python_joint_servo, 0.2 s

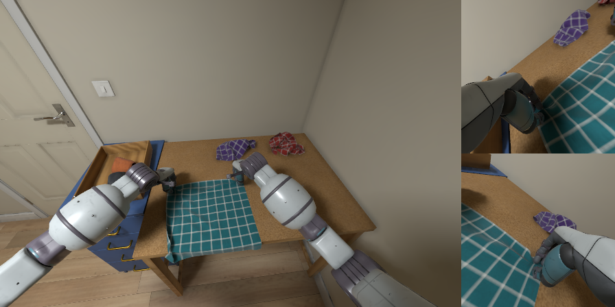R joints 41 23 -33 99 15 -73 28, 731 -109 819, 1 0 -100, 99 13 1, 10, tips 22 46 151, 30 74 153, 6 79 153. L joints 47 44 -45 102 29 -62 38, 715 230 818, 1 0 -100, -99 11 -1, 9, tips 22 -47 150, 30 -74 153, 6 -79 153. Torso joints 525. Base. Head -6 41. Camera 163 -9 1508, 75 -8 -66, -10 -99 0
right.servo_j([0.717, 0.393, -0.573, 1.721, 0.268, -1.280, 0.488])
right.gripper.move(0.010)
right.move_thumb(0.022, 0.046, 0.151)
right.move_index(0.030, 0.074, 0.153)
right.move_middle(0.006, 0.079, 0.153)
left.servo_j([0.814, 0.767, -0.791, 1.772, 0.502, -1.089, 0.671])
left.gripper.move(0.009)
left.move_thumb(0.022, -0.047, 0.150)
left.move_index(0.030, -0.074, 0.153)
left.move_middle(0.006, -0.079, 0.153)
torso.move(0.525)
base.move(0.000, 0.000, 0.000)
head.move(-0.101, 0.720)

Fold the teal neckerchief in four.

right.servo_j([0.719, 0.391, -0.575, 1.714, 0.267, -1.278, 0.486])
right.gripper.move(0.016)
right.move_thumb(0.022, 0.042, 0.152)
right.move_index(0.030, 0.077, 0.154)
right.move_middle(0.006, 0.078, 0.153)
left.servo_j([0.816, 0.764, -0.793, 1.766, 0.504, -1.090, 0.667])
left.gripper.move(0.018)
left.move_thumb(0.021, -0.040, 0.152)
left.move_index(0.030, -0.079, 0.154)
torso.move(0.524)
